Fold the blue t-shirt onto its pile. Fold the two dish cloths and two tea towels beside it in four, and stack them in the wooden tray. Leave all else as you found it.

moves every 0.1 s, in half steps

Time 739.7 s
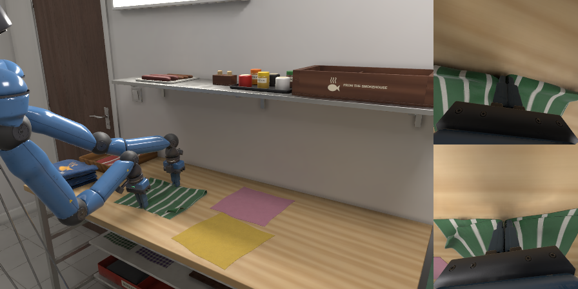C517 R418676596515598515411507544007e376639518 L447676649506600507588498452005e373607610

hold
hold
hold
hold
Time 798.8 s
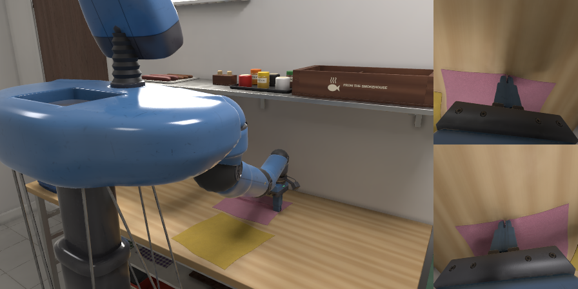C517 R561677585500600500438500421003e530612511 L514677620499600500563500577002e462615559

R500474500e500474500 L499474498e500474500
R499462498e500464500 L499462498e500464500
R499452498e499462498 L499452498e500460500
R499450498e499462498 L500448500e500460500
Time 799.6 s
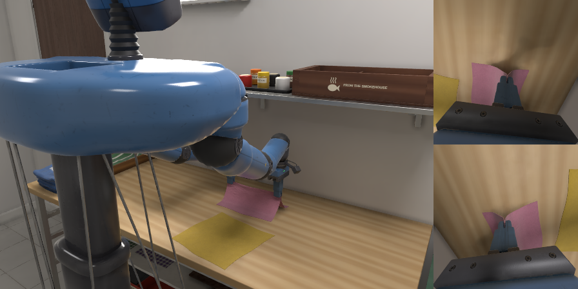C517 R561659585500600500438500421003e530596511 L514659621499600500563500577002e462599559

R499460498e500462500 L499460498e500462500
R501460497e500462500 L499460498e500462500
R502460499e500460500 L499460498e500460500
R500460500e500458500 L500460500e500458500
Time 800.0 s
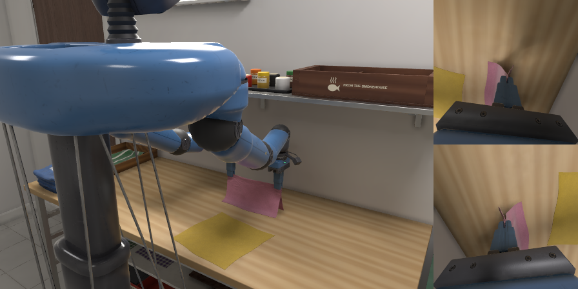C517 R561650584500600500438500421003e530587511 L513650620499600500563500577002e462591559

R500458500e500460500 L500460500e500458500
R499460498e500460500 L500460500e500460500
R499466498e500458500 L500466500e500460500
R500480500e500464500 L500478500e500466500
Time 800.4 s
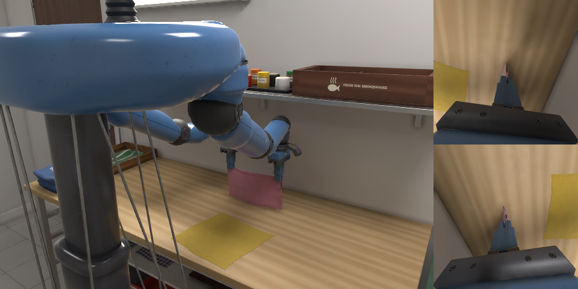C517 R561642584500600500438500421003e530578511 L514642621499600500563500577002e462581559

R500492500e500484500
hold
hold
hold
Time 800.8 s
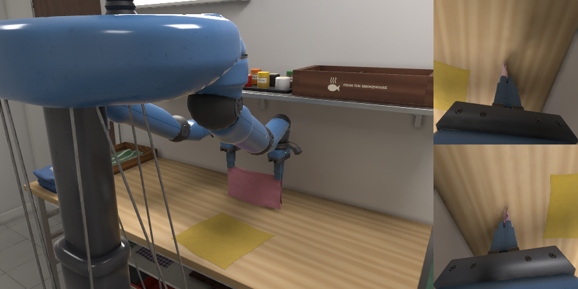C517 R561641585500600500438500421003e530576511 L514641621499600500563500577002e462579559

hold
hold
hold
L499498498
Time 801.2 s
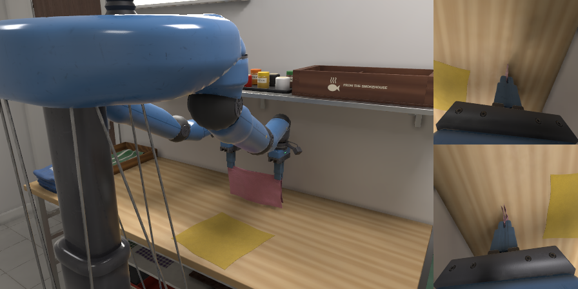C517 R561641585500600500438500421003e530576511 L514641621499600500563500577002e462579559

hold
hold
hold
hold
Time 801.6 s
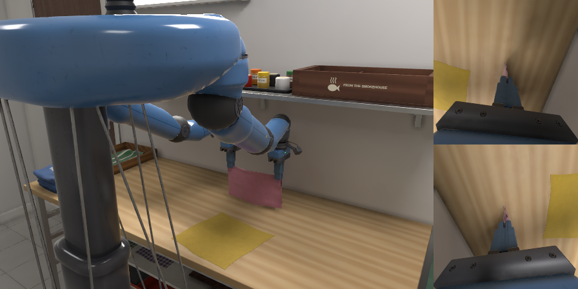C517 R561641585500600500438500421003e530576511 L514641620499600500563500577002e462580559

hold
hold
hold
hold
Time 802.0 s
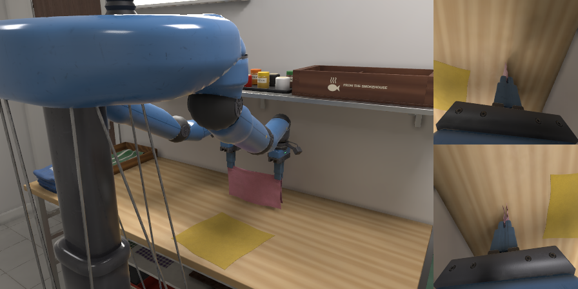C517 R561641585500600500438500421003e530576511 L514641620499600500563500577002e462580559

hold
B499505501
B498512501
B497521502
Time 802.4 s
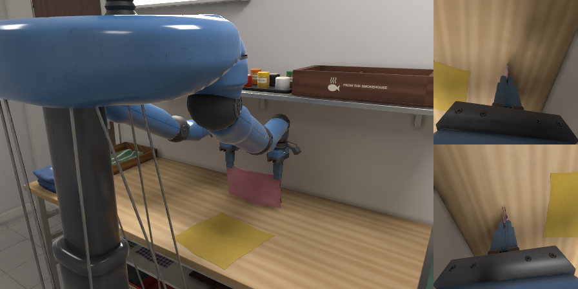C517 R559641585500600500438500421003e528576512 L512641621499600500563500578002e460580560

B495530503
B494538505
B493543505
B492548505
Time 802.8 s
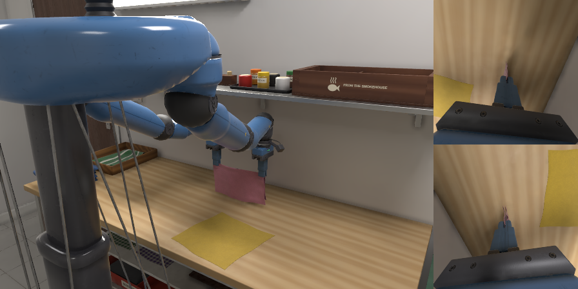C517 R543641594500600500439500420003e513576520 L495641630499600500562500578002e444580568

B491552505
B491554506
B491555506
B491555507
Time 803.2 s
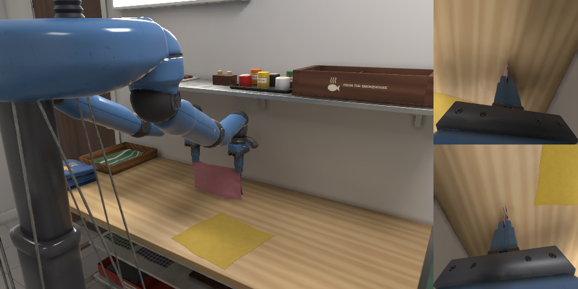C517 R521641605500600500441500420003e490576532 L473641639499600500561500579002e420580578

B491553506
B491550506
B492547505
B493541505
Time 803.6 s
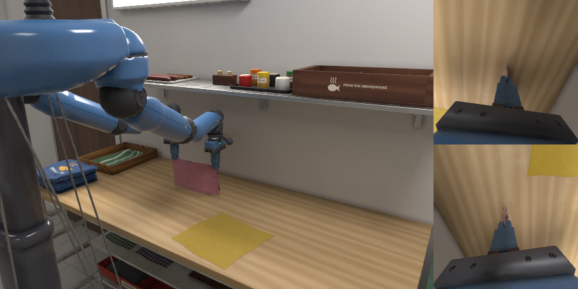C517 R494641618500600500442500418003e467576543 L445641652500600500559500581002e397580588

B495534504
B496526503
B497518502
B498510501
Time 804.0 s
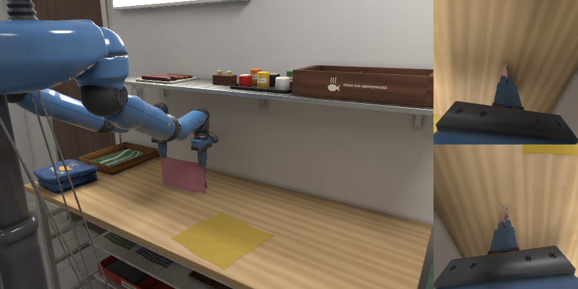C517 R481641624501600500443500418003e455576549 L431641657500600500559500581002e384580593

hold
hold
hold
hold
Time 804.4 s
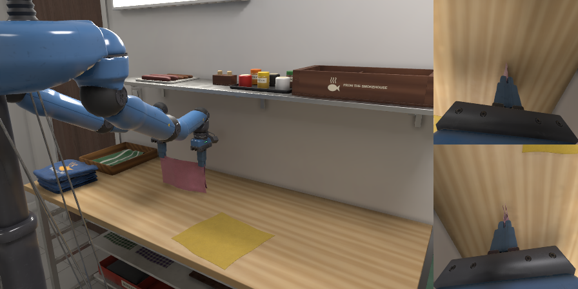C517 R481641624500600500443500418003e455576549 L431641657499600500559500581002e384580593

hold
hold
hold
hold
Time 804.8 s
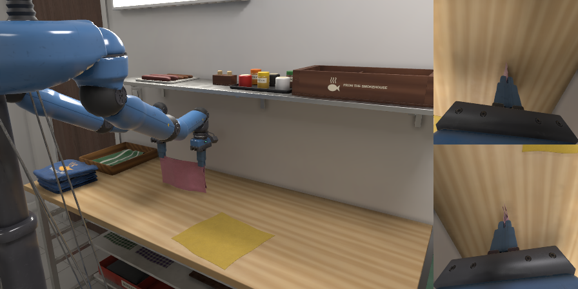C517 R480641625500600500443500418003e454576549 L431641657500600500558500581002e384580593

hold
hold
hold
hold
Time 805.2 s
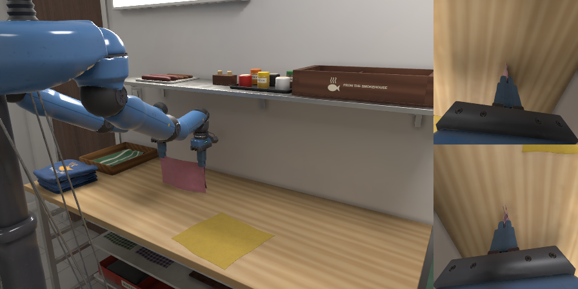C517 R481641624500600500443500418003e455576549 L431641657499600500559500581002e384580593

R506498490502502499500 L510500497503500496500
R514498479505504497500 L522500495506502495500
R521500467507510496500 L537498492508510494500
R525500460508516494500 L549498491508516494500
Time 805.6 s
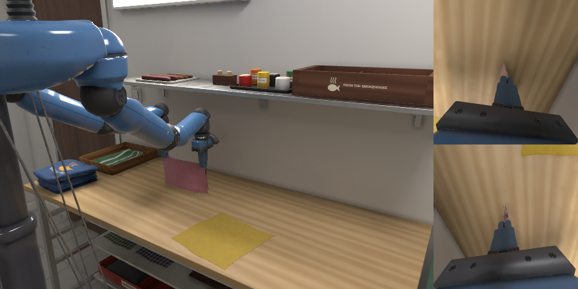C517 R483641621502600503440504420002e454585543 L436641657503600504561495579002e385581591

R527500452509522491500 L557498489509522491500
R527500448511526490500 L563498488512526489500
R523500448510526488500 L561500487512526489500
R520500451510524488500 L555500485511524487500
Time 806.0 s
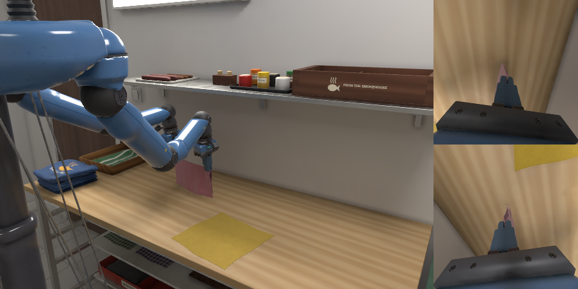C517 R489641610511599510427515433002e453599531 L449641654511599510574485566002e389580588

R514500457510522488500 L549498486511522486500
R511500461509520486500 L545498486509520486500
R507500465507520487500 L540500486509520486500
R504500469507518487500 L534500487510518488500
